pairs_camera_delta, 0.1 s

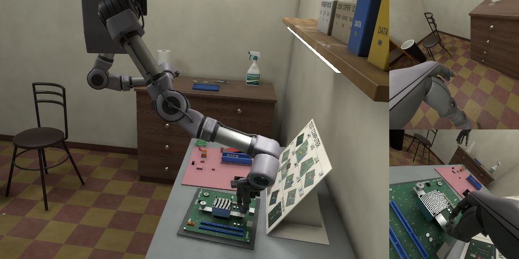R 159 255 1121, -4 92 38, -11 -39 92, 6, tips 14 31 124, 22 59 126, 5 45 63, -12 43 56, -28 40 51. L -146 -122 1800, 34 84 42, 78 0 -63, 96, tips 15 12 123, 26 -105 124, 5 -106 125, -16 -106 122, -40 -102 103. Base. Camera 713, 4 -92 -38

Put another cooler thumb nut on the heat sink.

R: position x=+0 y=+5 z=+3 rotation rx=-0.1 ry=+0.0 rz=+0.0 grip=-6 thumb thumb_x=+3 thumb_y=+15 thumb_z=-5 index index_x=-1 index_y=-15 index_z=-6 middle middle_x=+0 middle_y=-1 middle_z=+1 ring ring_x=+0 ring_y=+0 ring_z=+0 little little_x=+0 little_y=+0 little_z=+1 | L: position x=+0 y=+0 z=+0 | base forward=+0 left=+0 turn_left=+0.0
